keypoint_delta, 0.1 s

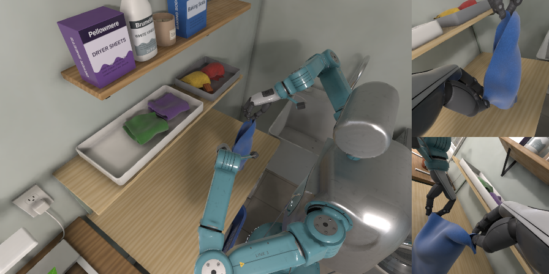R 195 600 636, -24 97 -3, -97 -24 -4, 0, tips 15 44 122, 22 57 125, 4 54 124. L 118 718 509, 36 92 14, 41 -2 -91, 0, tips 16 -40 124, 21 -54 125, 4 -55 124. Base. Camera 1787, 2 75 66, 100 -3 0

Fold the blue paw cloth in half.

R496510499502499497502500501t502514494i498488495m500498499 L496489485486506507483505506t502483493i499511495m500505498
